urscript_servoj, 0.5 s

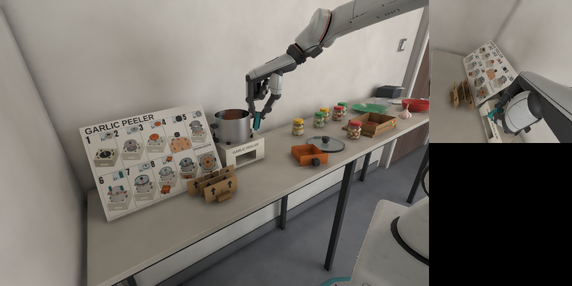R joints 16 -14 118 27 55 -78, 548 -1 246, 14 8 -99, 88 44 16, 0, tips 21 50 176, 23 77 178, 9 64 90, -15 61 80, -31 59 72. Torso joints 401. Base. Camera 172 574 463, 65 -63 -42, -72 -69 -8
servoj([0.2794, -0.2504, 2.0645, 0.4749, 0.9632, -1.3673])
rq_move(255)
set_thumb([0.021, 0.050, 0.176])
set_index([0.023, 0.077, 0.178])
set_middle([0.009, 0.064, 0.090])
set_ring([-0.015, 0.061, 0.080])
set_little([-0.031, 0.059, 0.072])
set_torso([0.401])
set_base([0.000, 0.000, 0.0000])

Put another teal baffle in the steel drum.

servoj([0.2268, -0.2489, 1.9743, 0.2574, 0.6995, -0.7529])
rq_move(254)
set_thumb([0.023, 0.063, 0.172])
set_index([0.025, 0.063, 0.173])
set_middle([0.009, 0.063, 0.090])
set_little([-0.030, 0.059, 0.073])
